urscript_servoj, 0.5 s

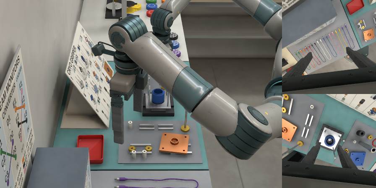R joints 116 23 -114 105 -70 72 38, 566 -77 935, 0 0 -100, 58 -81 0, 63. L joints 162 64 -134 87 -65 116 -163, 452 560 1212, 0 0 -100, 0 -100 0, 128. Torso joints 609. Base. Camera 105 1450 1979, 27 -77 -58, -94 -34 1
servoj([2.0201, 0.4056, -1.9896, 1.8373, -1.2240, 1.2548, 0.6712]) # right
rq_move(129) # right
servoj([2.8343, 1.1247, -2.3349, 1.5141, -1.1277, 2.0187, -2.8478]) # left
rq_move(0) # left
set_torso([0.609])
set_base([0.000, 0.000, 0.0000])

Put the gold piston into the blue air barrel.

servoj([2.1499, 0.3054, -1.8930, 1.9751, -1.0980, 1.2602, 0.8993]) # right
rq_move(217) # right
servoj([2.8336, 1.1232, -2.3347, 1.5122, -1.1272, 2.0188, -2.8487]) # left
set_base([0.000, 0.000, 0.0003])
